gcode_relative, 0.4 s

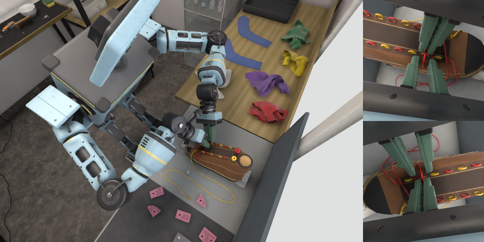R 551 -1 118, 57 24 -78, 80 1 59, 3. L 553 34 114, 47 -60 -64, -81 -1 -58, 18. Base. Camera 652 -301 876, -29 40 -87, 84 54 -4

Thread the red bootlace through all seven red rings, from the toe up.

T1 G91 G1 X-0.5 Y-8.6 Z2.1 A0.0 B0.0 C0.0 S0.0
T2 G91 G1 X-8.2 Y-0.6 Z11.7
